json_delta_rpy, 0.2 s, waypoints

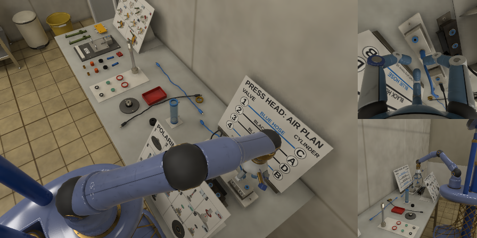R 582 -197 143, 1 1 -100, -46 89 0, 27, tips 0 -22 132, 17 11 132, -19 10 132. Base. Camera 160 -317 982, 35 47 -81, 80 -60 0

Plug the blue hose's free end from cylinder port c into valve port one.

{"arm": {"position": {"x": 10.2, "y": -22.0, "z": 23.7}, "rotation": {"roll": 0.1, "pitch": 0.2, "yaw": 0.0}, "grip": 0.40, "thumb": {"thumb_x": 0.0, "thumb_y": -15.6, "thumb_z": 6.6}, "index": {"index_x": 15.7, "index_y": 8.5, "index_z": 8.0}, "middle": {"middle_x": -14.1, "middle_y": 9.6, "middle_z": 8.6}}, "base": {"forward": -0.1, "left": -0.2, "turn_left": 0.0}}
